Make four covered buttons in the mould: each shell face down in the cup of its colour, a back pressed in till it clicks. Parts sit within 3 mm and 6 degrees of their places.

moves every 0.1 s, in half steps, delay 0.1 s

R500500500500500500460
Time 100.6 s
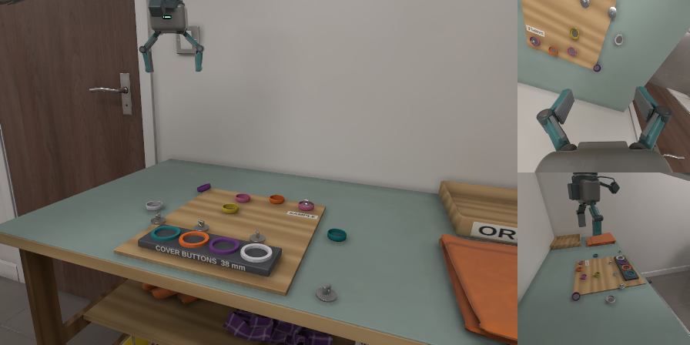C516 R453500445505600505400505495096e435451424

R498504498498496500460
R494508494498488500460
R487518491494476500460
R483528487492464501465
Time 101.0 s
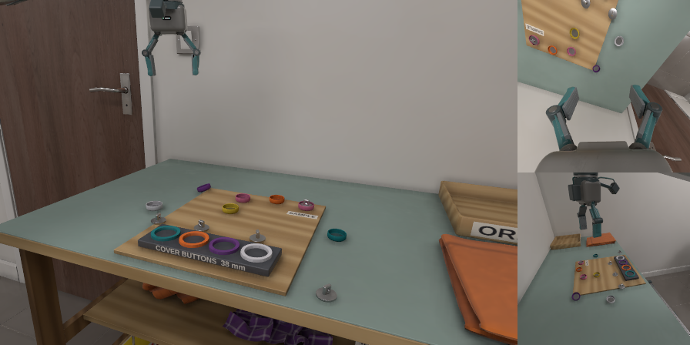C516 R453500445504600505401505491077e434451424

R479540483488452499500
R477550481486440497500
R477558479484434495500
R479562481484430495500
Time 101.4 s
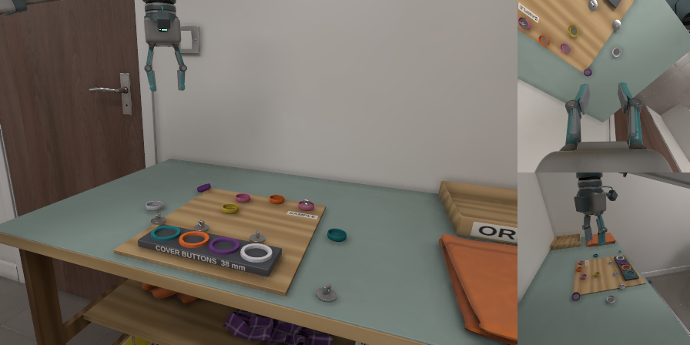C516 R449507442505600499408504462048e431456424

R481564483486430493500
R483564485488428493500
R483566485487428491500
R485566487489428491500
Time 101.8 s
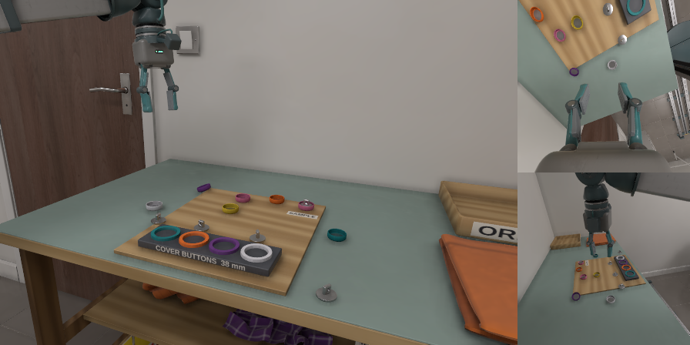C516 R446519439511599493432503427048e425467424

R487566489491430489500
R489566491491430489500
R489566491493428486500
R490566493495428488500
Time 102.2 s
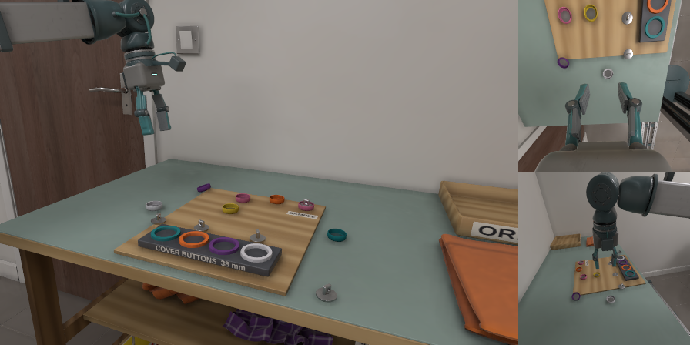C516 R444531437520598494469501405048e418477421

R492568493497428488500
R494568494499428488500
R494568496501428486500
R494566496503428486500
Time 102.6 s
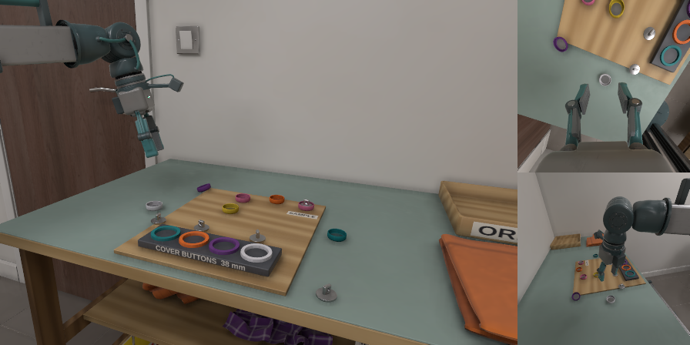C516 R442542436528596503512500401048e412489415

R494566498503428488500
R496568498505428490500
R496564500505434490500
R496556500507442492500
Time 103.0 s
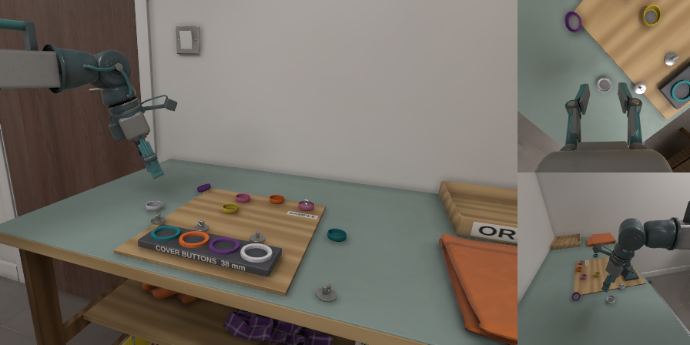C516 R441554436530594518553500415048e408500407

R498544500506454494500
R498534500506464496500
R500526500504476498500
R500522500
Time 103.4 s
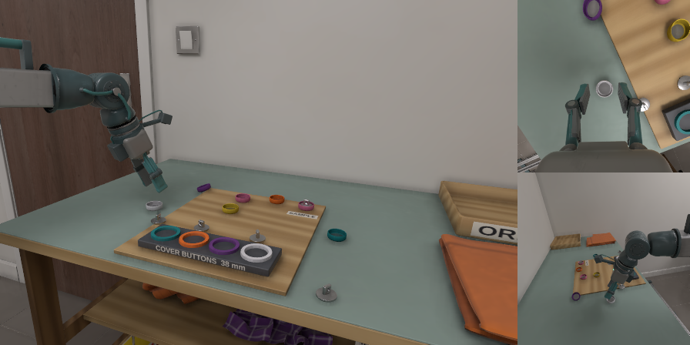C516 R441562436527592530574500432048e409508400

R500516500
hold
hold
hold
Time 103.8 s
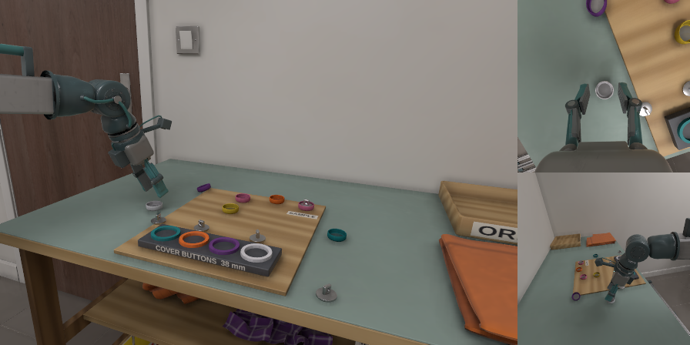C516 R441565436527591531576500435048e409511399

R500508500
R502516500
R502524500
R500526500
R500526500
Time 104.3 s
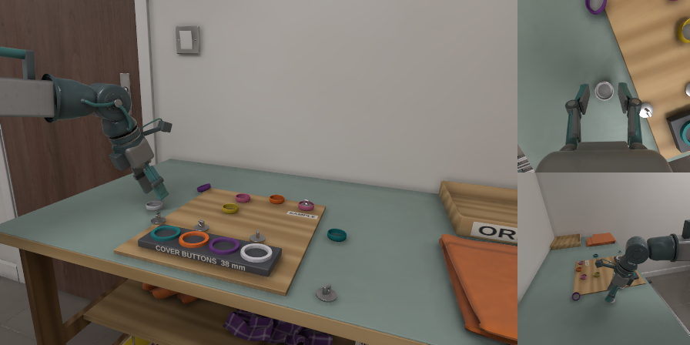C516 R441567436527591531576500435048e410512399

R500524500
R500518500
R500512500
hold
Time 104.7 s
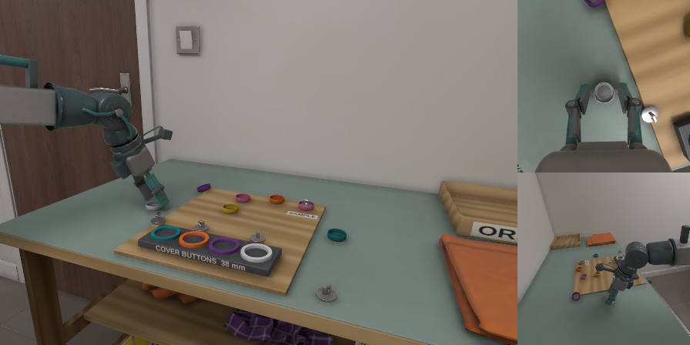C516 R441571436527591531576500435048e410516399

hold
R500502500500500500485
hold
hold
hold
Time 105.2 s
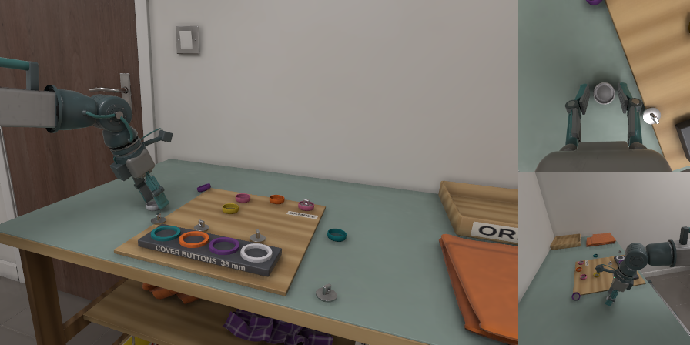C516 R441572436527591531576500435048e410517399

hold
hold
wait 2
R500492498
R502484498
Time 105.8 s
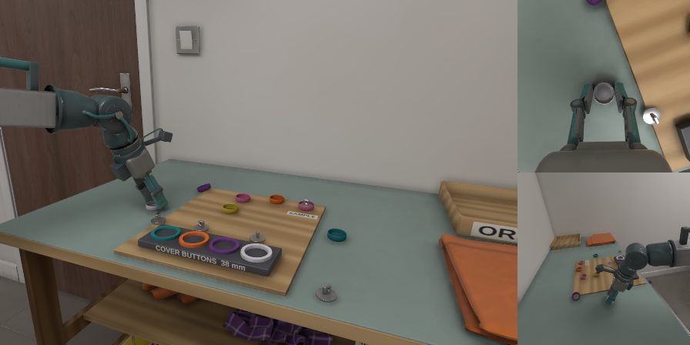C516 R441572436527591531576500435037e410517399

R509472489500504500500
R521466481500508500500
R540462461500512500500
R559464444500514500500
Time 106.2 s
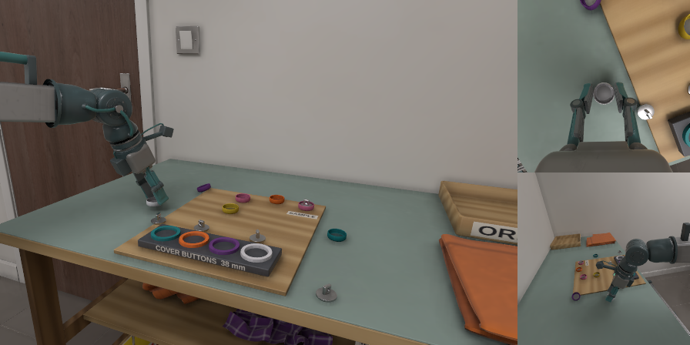C516 R442568434527591530574500433037e411513398

R574468429500516500500
R583472423500518498500
R587478416500520498500
R589482414498522498500
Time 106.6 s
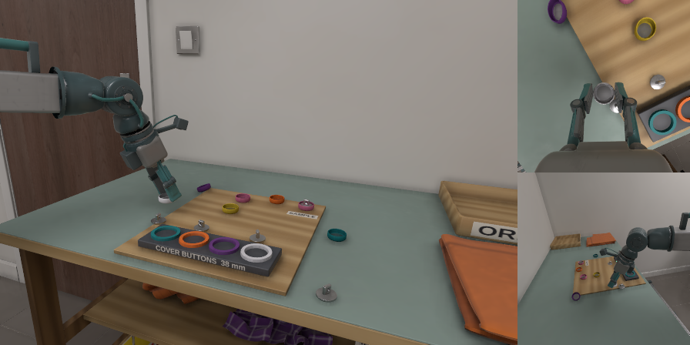C516 R454562423530591528568500427037e419509390

R591484414500522500500
R591486414500520500500
R591488414500520500500
R591492414498520500500
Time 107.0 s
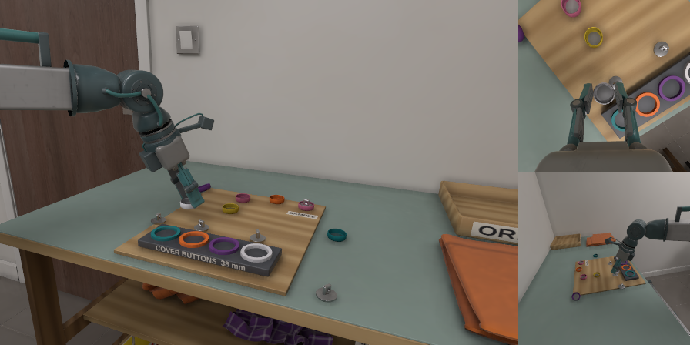C516 R470559408533591524558501419037e430506380

R591494414498520498500
R591496414498520498500
R589500412500520500500
R587502414500520500500
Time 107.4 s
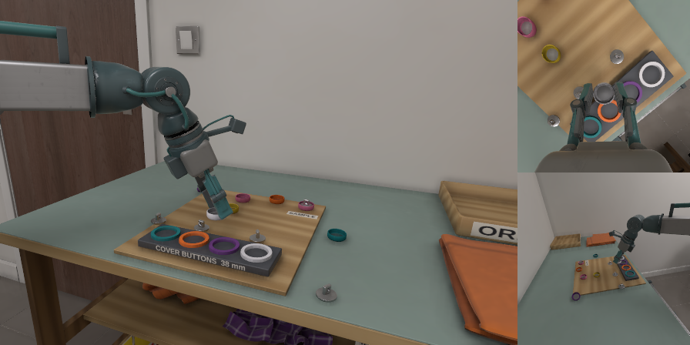C516 R485558393536591520548500413037e443505370

R576506427500518500500
R560508442498514498500
R542510461498510498500
R525510476
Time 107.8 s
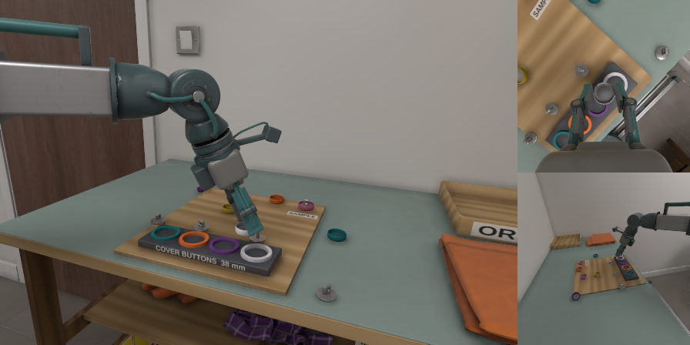C516 R499559380537591516539500408037e454506361

R513508487500502500500
R506506494
hold
hold
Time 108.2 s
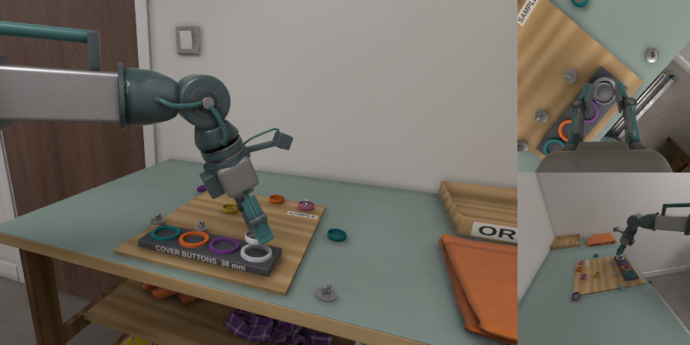C516 R502560377538591515537500407037e457507359

hold
R500510502
R500522502
R500526502
R500524500
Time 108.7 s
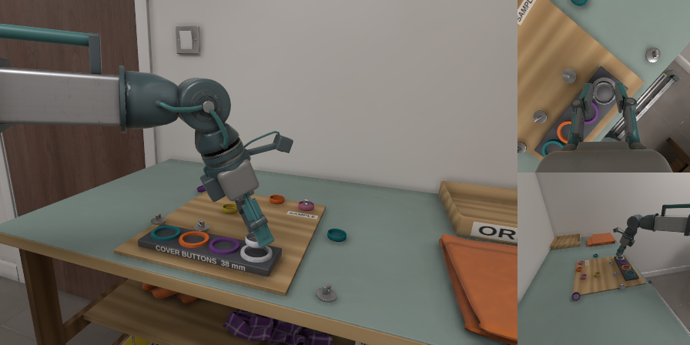C516 R502562377538591515537500407037e457509359

R498518500
R498514500500500500511
hold
hold
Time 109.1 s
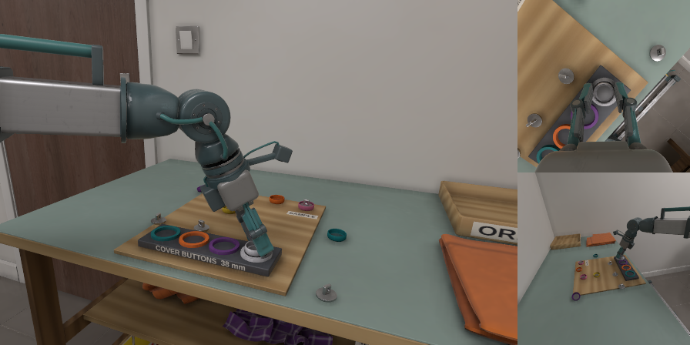C516 R502565377538591515537500407037e457512359

hold
hold
hold
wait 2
R500494500
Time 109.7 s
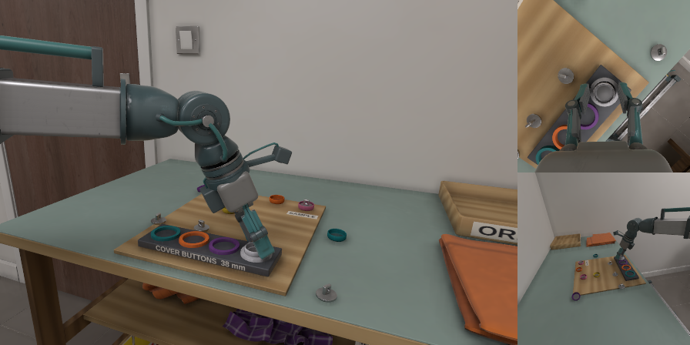C516 R502566377538591515537500407048e457512359

R502488502
R513480509
R527476518500498500500
R548480533
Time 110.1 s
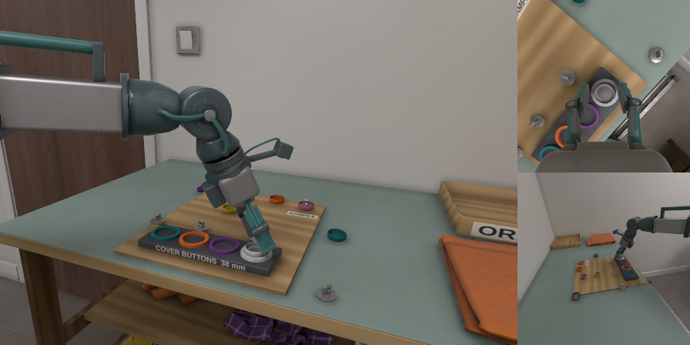C516 R503563378538591515537500407048e458510359

R567486546500498500500
R582492557502498500500
R592496562502496498500
R594502564
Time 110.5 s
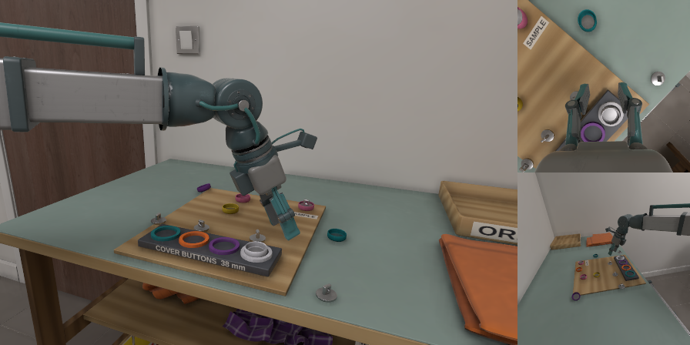C516 R515561386538591516538500408048e468508366

R596506566500496498500
R594510566
R592514564502496498500
R580516555
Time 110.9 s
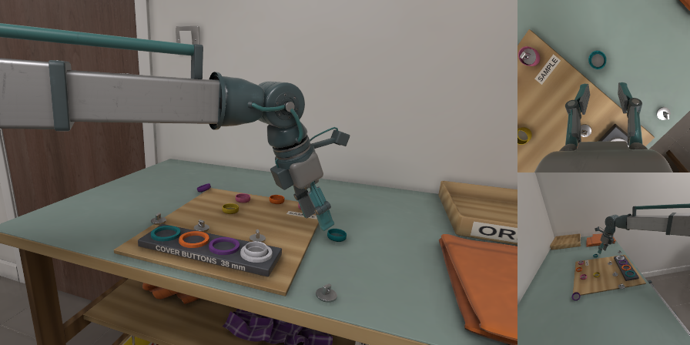C516 R532562397538591517540500408048e485509376

R563518544
R542518529
R523516517
R510512507
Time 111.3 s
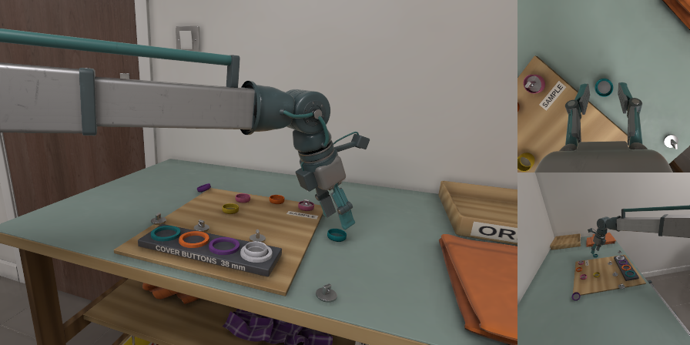C516 R542565404539591518541500409048e497512383

R504506502
hold
hold
R500512498
R500522498500498500500
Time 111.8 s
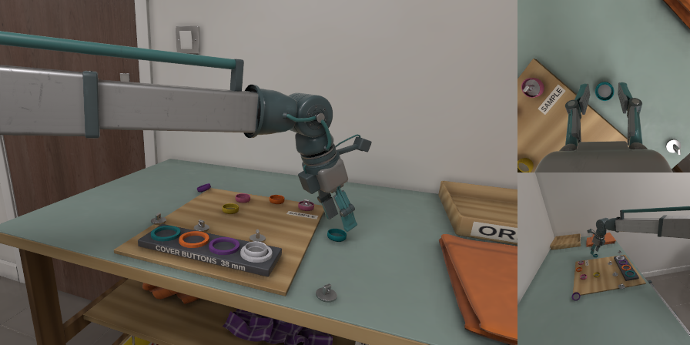C516 R543566405539590518541500409048e498513384

R500528498
R500526498
R500518500
R500512500
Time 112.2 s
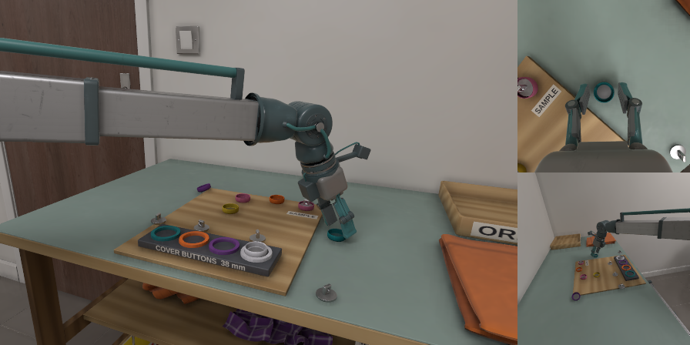C516 R543570404539590518542500409048e498517384

hold
R500504500
R500502500500500500485
hold
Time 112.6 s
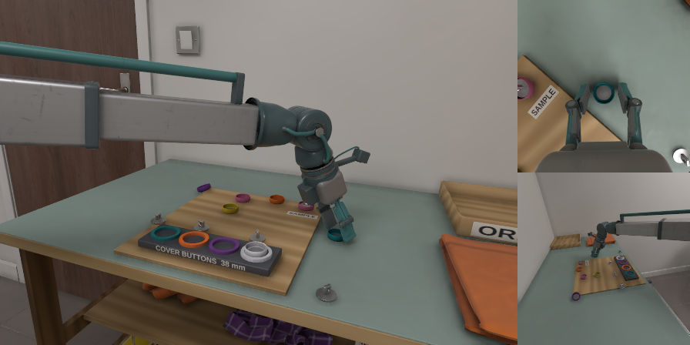C516 R543572404539590518542500409048e498518384

hold
hold
hold
hold
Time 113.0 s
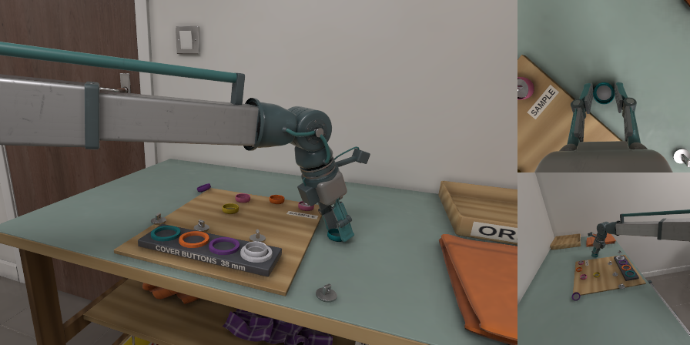C516 R543572404539590518542500409036e498518384

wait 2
R500494500
R498484500
R486472497
R472464496500498500500
R445462491
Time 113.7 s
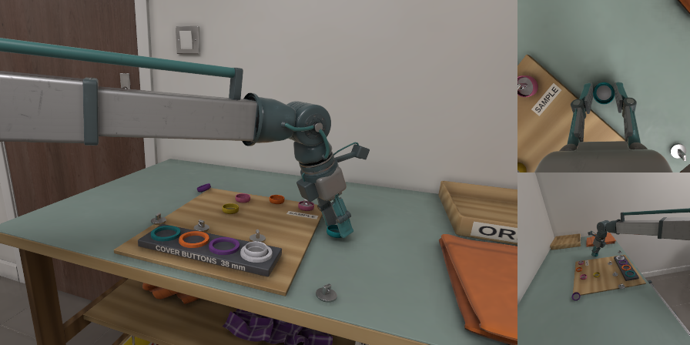C516 R542569404539590518542500409036e498516384

R421462487500496500500
R399468484498494500500
R387472483500494500500
R381478482500494500500
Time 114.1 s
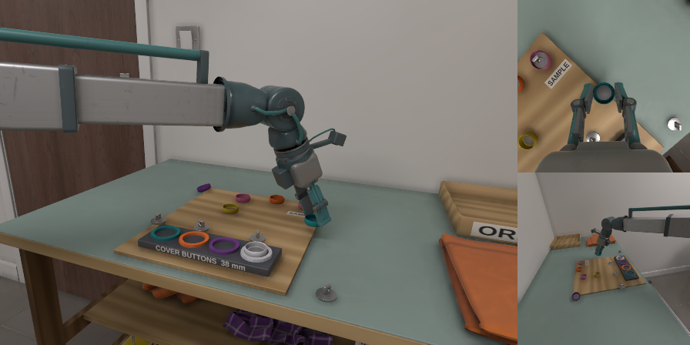C516 R528563402538590519544500410036e486511381

R379480482500494500500
R378484480500494500500
R378486480500494500500
R379490482500494500500
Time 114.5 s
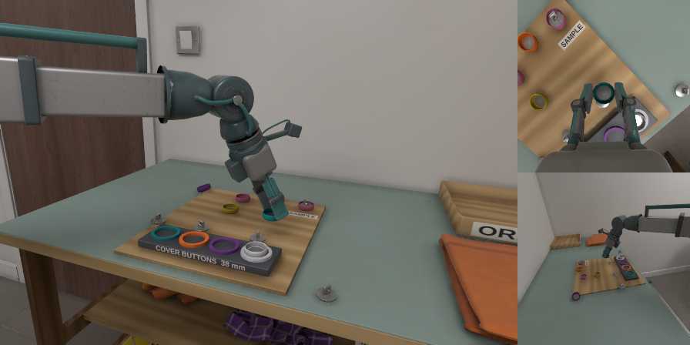C516 R507559399538590520547500412036e465507377

R379492482500494502500
R379494482500494502500
R378496480500494502500
R376500480500494500500
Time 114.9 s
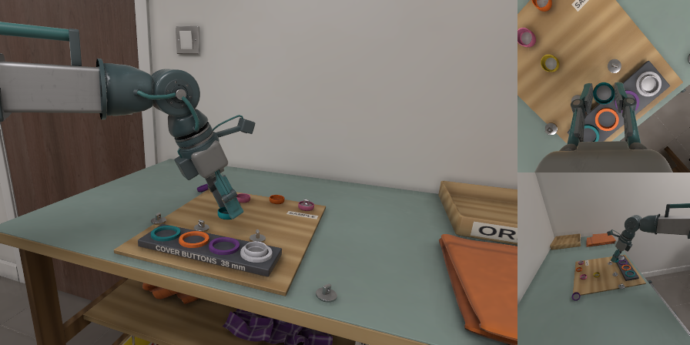C516 R485558396537590522550500414036e445506372

R381504482500494500500
R397506483500494500500
R417508487
R445510491
